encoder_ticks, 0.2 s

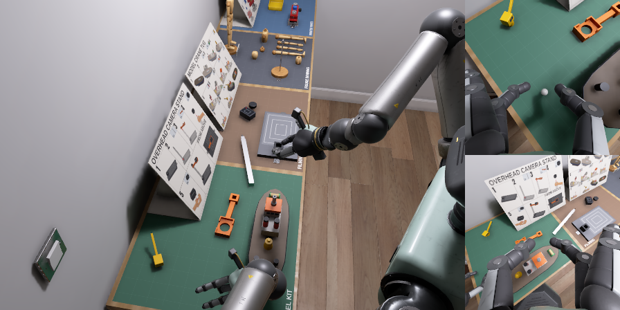R joints 149 21 -119 135 -70 -8 -69, 522 -122 364, 74 -10 -67, -8 -100 5, 24, tips 0 -21 145, 23 98 133, 0 20 146, -23 102 129. L joints 99 52 -123 136 -45 -48 -132, 486 176 88, 60 -14 -79, -31 -95 -6, 40, tips 0 30 145, 23 -100 132, 0 -28 146, -23 -102 130. Torso joints 722. Base. Camera 157 649 1188, 40 -57 -72, -82 -58 1
3741,2286,698,3585,1249,1959,1267,24,0,-21,145,23,98,133,0,20,146,-23,102,129,3173,2636,645,3590,1532,1505,549,40,0,30,145,23,-100,132,0,-28,146,-23,-102,130,722,0,0,2048

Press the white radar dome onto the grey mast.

3774,2428,684,3549,1282,1989,1060,24,0,-22,145,23,102,130,0,21,146,-23,102,130,3108,2645,637,3571,1610,1461,467,40,0,29,145,23,-103,128,0,-28,147,-23,-101,130,722,0,0,2048
